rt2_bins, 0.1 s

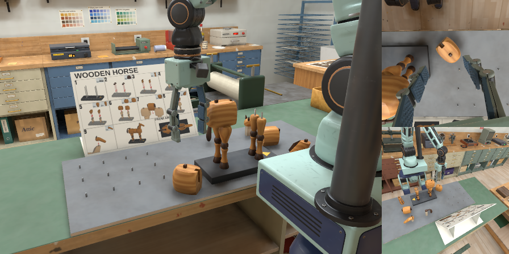R 343 202 180, 0 0 -100, -25 97 0, 73. Base. Camera -340 495 479, 85 -37 -37, -41 -91 -2

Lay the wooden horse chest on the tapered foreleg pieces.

0 128 130 122 129 128 142 121 128 128 128
